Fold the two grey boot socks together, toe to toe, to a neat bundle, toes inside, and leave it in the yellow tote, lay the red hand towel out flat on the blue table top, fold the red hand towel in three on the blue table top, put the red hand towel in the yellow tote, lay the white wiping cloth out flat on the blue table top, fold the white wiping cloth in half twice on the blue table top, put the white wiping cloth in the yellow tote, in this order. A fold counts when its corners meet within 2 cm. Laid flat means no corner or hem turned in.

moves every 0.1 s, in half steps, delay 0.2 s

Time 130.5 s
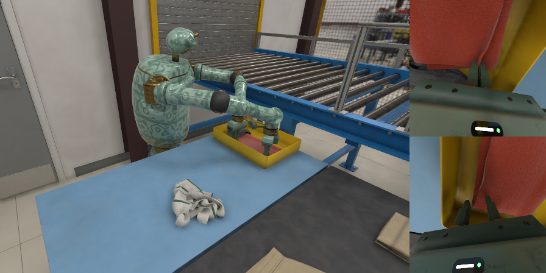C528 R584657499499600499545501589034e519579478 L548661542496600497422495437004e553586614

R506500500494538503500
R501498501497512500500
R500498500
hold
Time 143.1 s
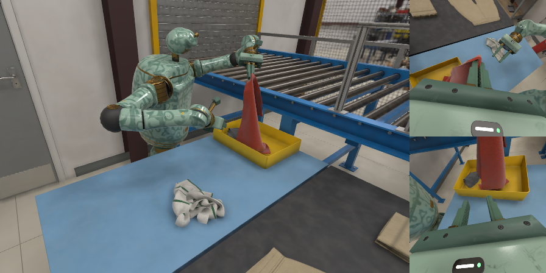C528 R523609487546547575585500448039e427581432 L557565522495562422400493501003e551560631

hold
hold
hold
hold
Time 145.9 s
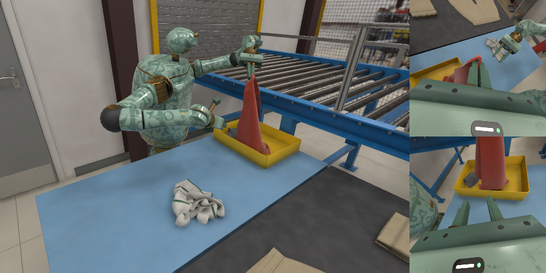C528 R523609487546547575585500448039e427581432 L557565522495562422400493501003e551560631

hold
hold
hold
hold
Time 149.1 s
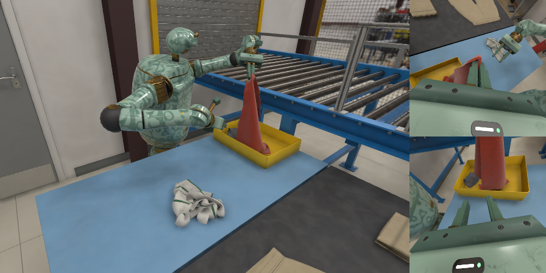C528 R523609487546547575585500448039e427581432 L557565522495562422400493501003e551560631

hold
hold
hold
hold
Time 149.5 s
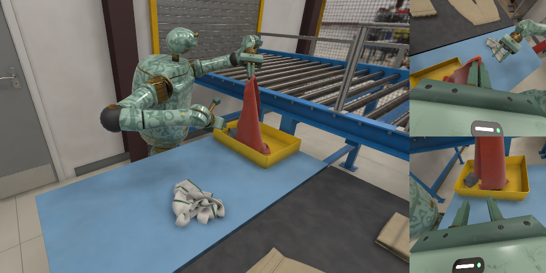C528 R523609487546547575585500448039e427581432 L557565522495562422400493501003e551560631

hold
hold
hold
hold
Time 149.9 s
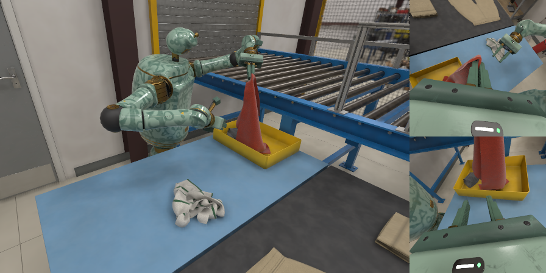C528 R523609487546547575585500448039e427581432 L557565522495562422400493501003e551560631

B500501494
B499502482
R497498500 L499498501 B498503469
L497498500499500499500 B498504458
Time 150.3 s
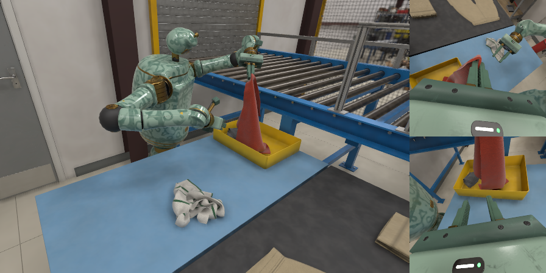C528 R522609486547547575585500447039e426581432 L557565521494562422400493502003e552560630

B498505448
B498506439
B498507433
B497508429
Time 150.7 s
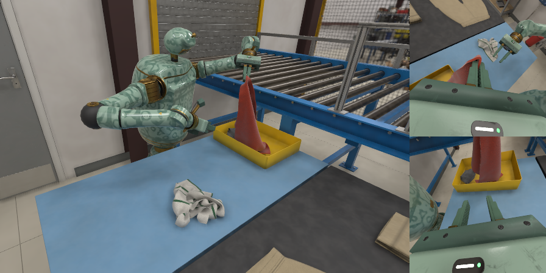C528 R506609476559547566574500433039e401581440 L546565505481562424402493519003e560560613

B497508426
B497508426
B497507429
B498506434
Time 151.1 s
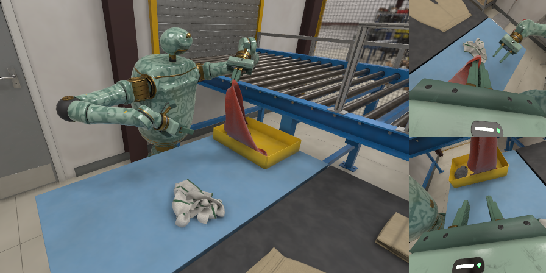C528 R483609468572547551557500418039e372581456 L528565486464562430409493540003e566560588

B498506442
B498506450
B498504461
B499502473
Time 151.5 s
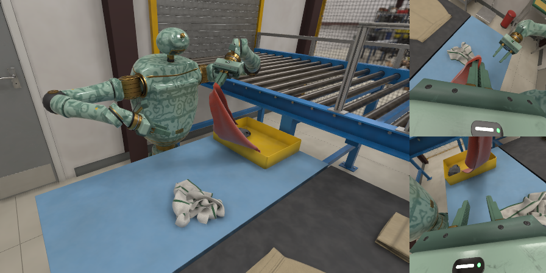C528 R463609464580547537542500409039e352581473 L511565474452562438418493556003e566560568

B500501485
hold
hold
hold
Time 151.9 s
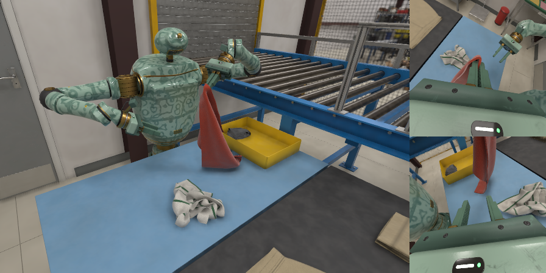C528 R456609464582547532536500407039e347581478 L505565471449562440421493561003e566560562

hold
hold
hold
hold
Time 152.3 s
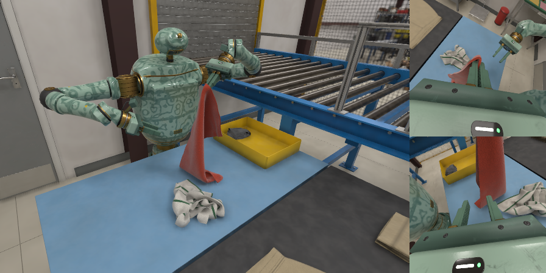C528 R457609464582547532537500407039e347581478 L505565471449562440421493561003e566560562

hold
hold
hold
hold
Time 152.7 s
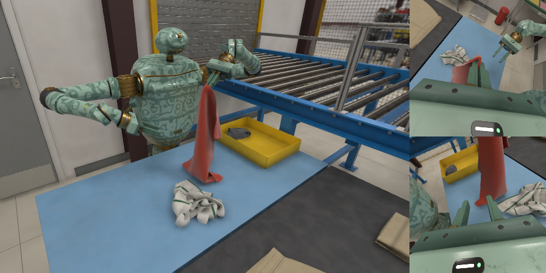C528 R457609464582547532537500407039e347581478 L505565472449562440421493561003e566560562

hold
hold
hold
hold
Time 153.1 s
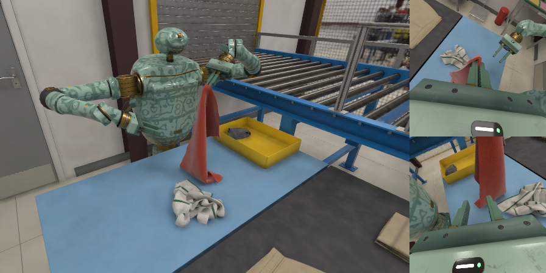C528 R457609464582547532537500407039e347581478 L505565472449562440421493561003e566560562

hold
hold
hold
hold
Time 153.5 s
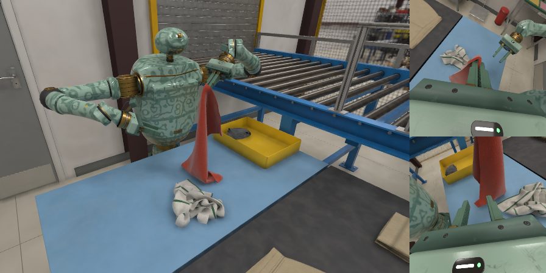C528 R457609464582547532537500407039e347581478 L505565472449562440421493561003e566560562

hold
hold
hold
hold
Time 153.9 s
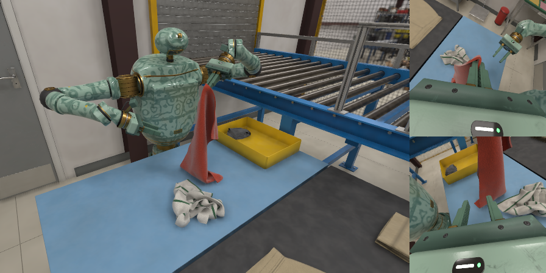C528 R457609464582547532537500407039e347581478 L505565472449562440421493561003e566560562

hold
hold
hold
hold
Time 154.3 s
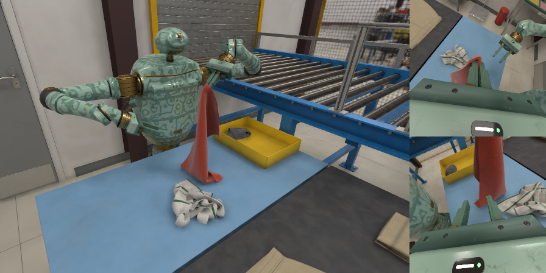C528 R457609464582547532537500407039e347581478 L505565472449562440421493561003e566560562

hold
hold
hold
hold
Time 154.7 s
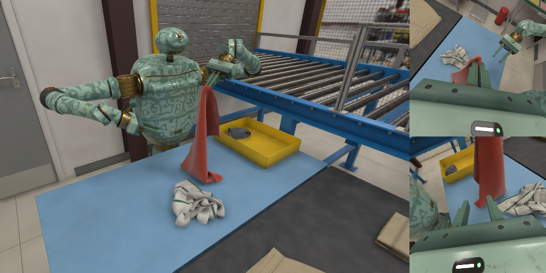C528 R457609464582547532537500407039e347581478 L505565472449562440421493561003e566560562

hold
hold
hold
hold
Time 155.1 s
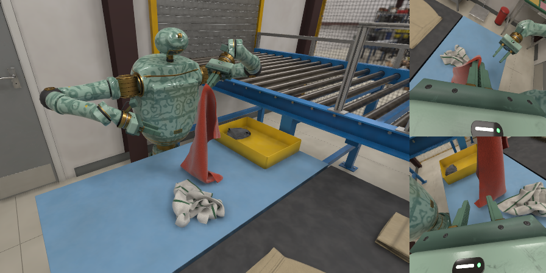C528 R457609464582547532537500407039e347581478 L505565472449562440421493561003e566560562

hold
hold
hold
hold
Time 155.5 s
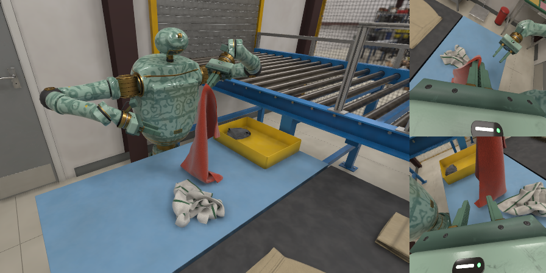C528 R457609464582547532537500407039e347581478 L505565472449562440421493561003e566560562

hold
hold
hold
hold
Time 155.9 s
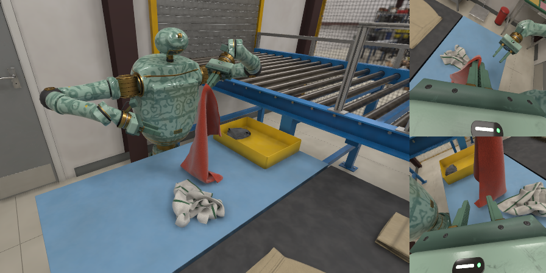C528 R457609464582547532537500407039e347581478 L505565472449562440421493561003e566560562

hold
hold
hold
hold
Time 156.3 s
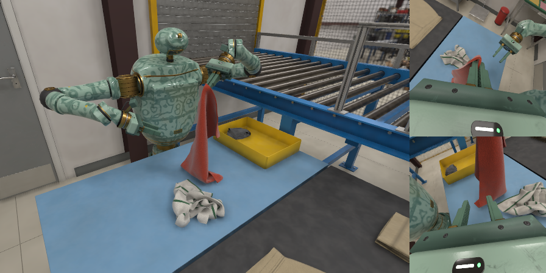C528 R457609464582547532537500407039e347581478 L505565472449562440421493561003e566560562

hold
hold
hold
hold
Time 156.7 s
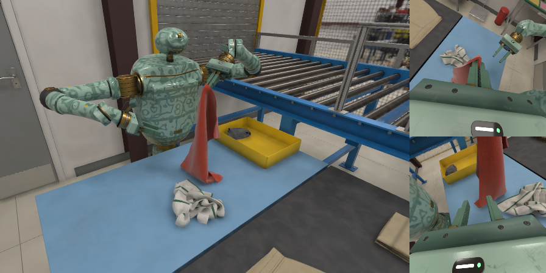C528 R457609464582547532537500407039e347581478 L505565472449562440421493561003e566560562

hold
hold
hold
hold
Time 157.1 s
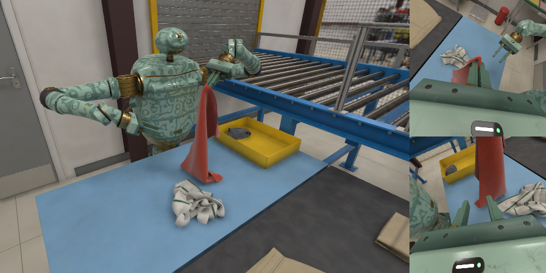C528 R457609464582547532537500407039e347581478 L505565472449562440421493561003e566560562

hold
hold
hold
hold
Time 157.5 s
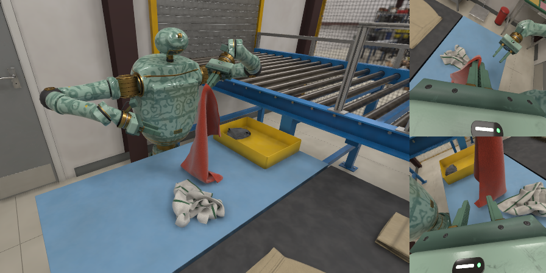C528 R457609464582547532537500407039e347581478 L505565472449562440421493561003e566560562

hold
hold
hold
hold
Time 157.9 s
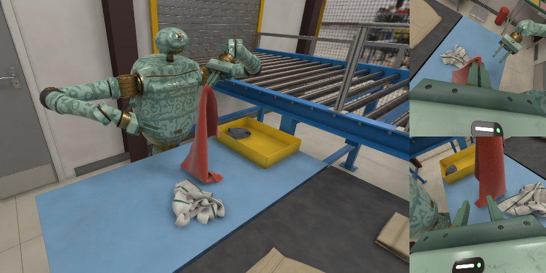C528 R457609464582547532537500407039e347581478 L505565472449562440421493561003e566560562

hold
hold
hold
hold
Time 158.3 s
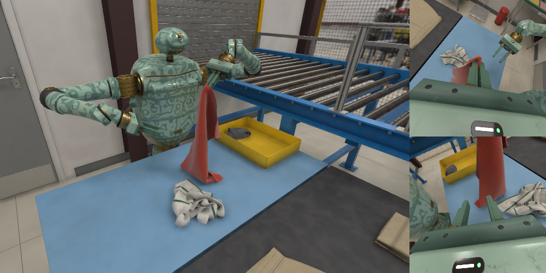C528 R457609464582547532537500407039e347581478 L505565472449562440421493561003e566560562

hold
hold
hold
hold
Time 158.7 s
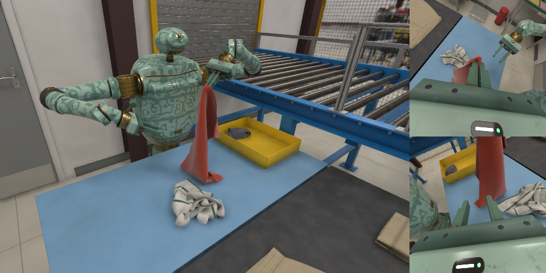C528 R457609464582547532537500407039e347581478 L505565472449562440421493561003e566560562

hold
hold
hold
hold
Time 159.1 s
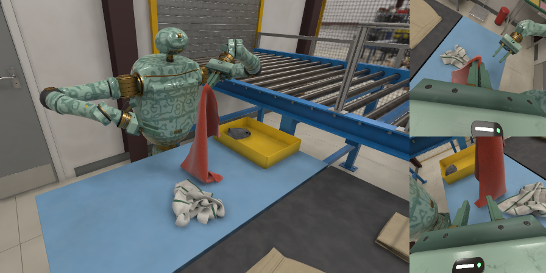C528 R457609464582547532537500407039e347581478 L505565472449562440421493561003e566560562

R506498495499496501500 L501498504500506497500
R513496488497492503500 L503498506502512496500
R521496478496488504500 L507496507503518494500
R529494470495484507503 L510496510503524492500
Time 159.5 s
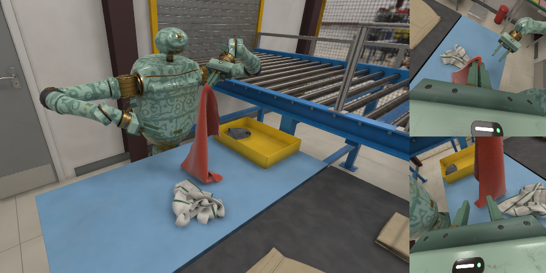C528 R458609463581548534539499408039e348581477 L506565472448562442423494563003e566560562

R540492460494478508500 L511496515503532489500
R549490452494474508500 L512496516503540489500
R553490448495470507500 L515494516502546490500
R555490444494468505500 L515494519502548493500
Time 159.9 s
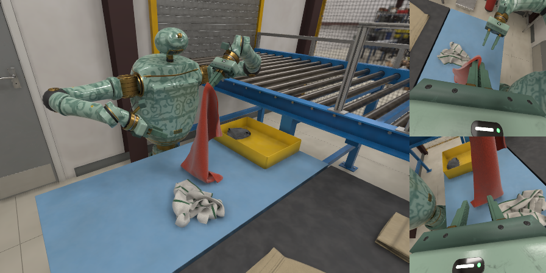C528 R465607455573553543552498415042e358578466 L508564474442568455437497578003e564559560

R555490444496468504500e618476448 L516494520500548494500
R556488446498468504500 L516494520499548499500
R554488447500470503500 L513494517499546501500
R550492451499472501500 L512494516498544504500
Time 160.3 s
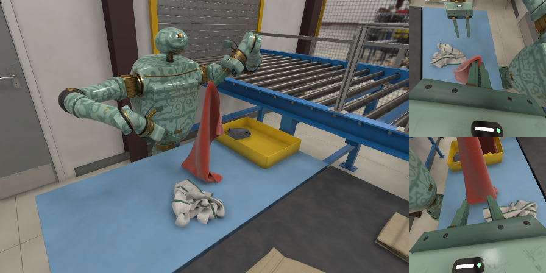C528 R477605443558557559572499430042e382574453 L512564478433571479469499595003e559555556

R540492458500476500500 L509494516497536506500
R531494469501480499503 L507496513497528506500
R522496480500486500500 L505498509498520504500
R515496486500492500500 L503498506497514503500
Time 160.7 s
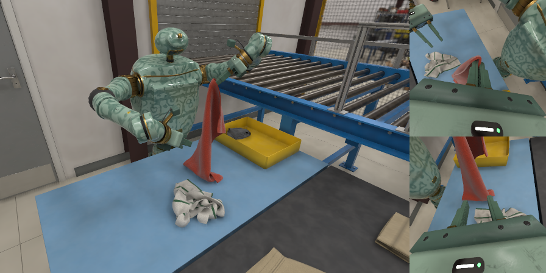C528 R488603433544556570585500447042e412571449 L515563481427568498498501600003e553552550

hold
R501498499
hold
hold
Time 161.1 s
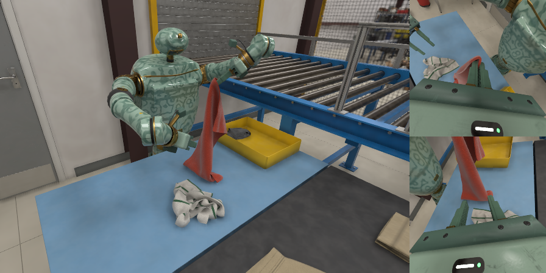C528 R490602430541556572587500451045e427572451 L515562482426567504507502600003e550551548

hold
hold
R497498500
R496498501
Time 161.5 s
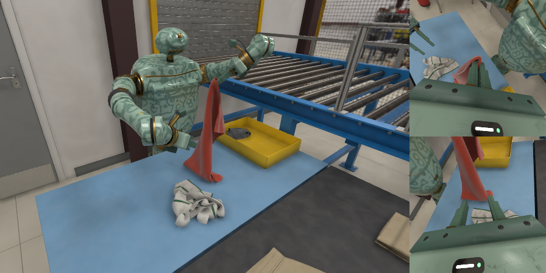C528 R491602430540556572587500451045e428572451 L515562482426567504507502600003e550551548

hold
R499500501
hold
hold
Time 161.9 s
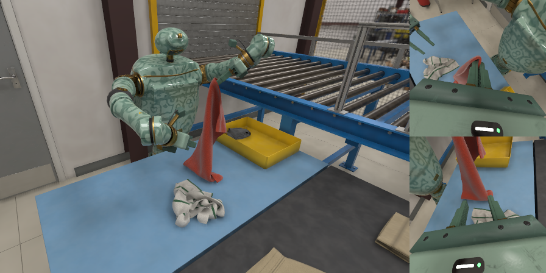C528 R490602430541556572587500451045e427571451 L515562482426567504506502600003e550551548

hold
hold
hold
hold
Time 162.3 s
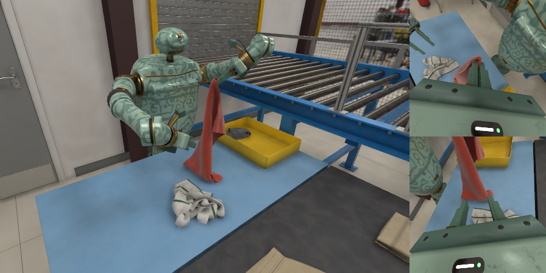C528 R490603430541556572587500451045e427572451 L515563482426567504506502600003e550551548

hold
hold
hold
hold
